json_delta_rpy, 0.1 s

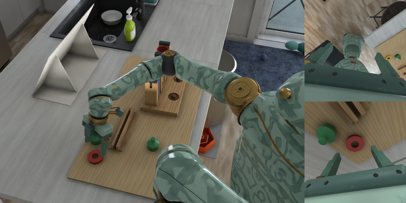R 492 -457 986, 22 10 -97, -39 92 1, 79. L 436 49 1297, 0 0 -100, 0 -100 0, 110. Base. Camera 599 312 1983, -28 -64 -71, -92 40 0

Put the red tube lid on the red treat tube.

{"right": {"position": {"x": 2.4, "y": 0.9, "z": -6.6}}}
